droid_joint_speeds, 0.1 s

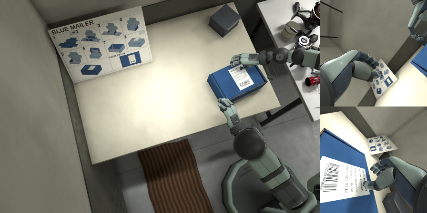R joints 98 8 29 58 -19 -10 -55, 672 -7 110, 21 26 -94, 59 74 33, 36, tips 12 15 105, 18 63 105, 3 64 105, -11 64 102. L joints 112 16 23 123 38 100 3, 546 182 183, 82 7 -56, -57 10 -82, 14, tips 13 -26 105, 20 -52 105, 6 -53 105, -8 -34 55. Torso joints 758. Base. Camera 373 570 1291, 25 -13 -96, -49 -87 -1

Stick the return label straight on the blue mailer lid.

[-0.17, 0.00, 0.00, -0.26, -0.06, -0.13, -0.01, 0.56, 0.000, 0.000, 0.000, 0.000, 0.000, 0.000, 0.000, 0.000, 0.000, 0.000, 0.000, 0.000, 0.00, 0.00, 0.00, 0.00, 0.00, -0.01, 0.00, 0.82, 0.000, 0.000, 0.000, 0.000, 0.000, 0.000, 0.000, 0.000, 0.000, 0.000, 0.000, 0.000, -0.001, 0.000, 0.000, 0.00]
